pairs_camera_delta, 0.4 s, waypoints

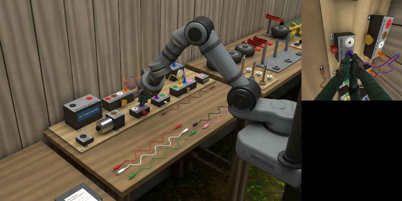R -39 1 1721, -26 45 86, -96 -20 -19, 9. Base. Camera 937, 1 -87 -50

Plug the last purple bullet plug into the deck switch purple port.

position x=+1 y=+9 z=+5 rotation rx=-1.8 ry=+0.5 rz=-0.9 grip=-9 | base forward=+0 left=+0 turn_left=+0.0
